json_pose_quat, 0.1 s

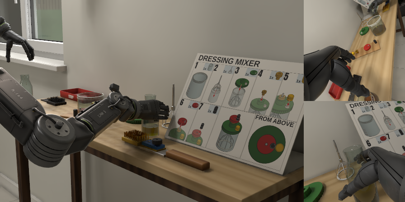R 624 -275 76, 66 58 -47, 73 -65 23, 80, tips 13 -9 104, 17 84 105, 4 84 105, -11 84 102, -23 83 88. L 447 319 212, 6 -7 -100, -71 70 -9, 77, tips 13 5 104, 18 -84 106, 3 -84 105, -11 -84 102, -23 -81 89. Base. Camera -256 -1255 394, 65 73 -21, 74 -67 1
{"right": {"position": [0.624, -0.275, 0.076], "rotation": [0.117, -0.756, -0.404, -0.502], "gripper": 0.080, "thumb": [0.013, -0.009, 0.104], "index": [0.017, 0.084, 0.105], "middle": [0.004, 0.084, 0.105], "ring": [-0.011, 0.084, 0.102], "little": [-0.023, 0.083, 0.088]}, "left": {"position": [0.447, 0.319, 0.212], "rotation": [0.013, -0.383, 0.923, -0.043], "gripper": 0.077, "thumb": [0.013, 0.005, 0.104], "index": [0.018, -0.084, 0.106], "middle": [0.003, -0.084, 0.105], "ring": [-0.011, -0.084, 0.102], "little": [-0.023, -0.081, 0.089]}, "base": [0.000, 0.000, 0.000]}

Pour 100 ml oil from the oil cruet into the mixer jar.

{"right": {"position": [0.608, -0.286, 0.090], "thumb": [0.012, -0.009, 0.104], "index": [0.017, 0.084, 0.106], "ring": [-0.010, 0.084, 0.102], "little": [-0.023, 0.084, 0.088]}, "left": {"middle": [0.003, -0.084, 0.106], "ring": [-0.011, -0.085, 0.102], "little": [-0.023, -0.084, 0.088]}, "base": [0.000, 0.000, -0.001]}
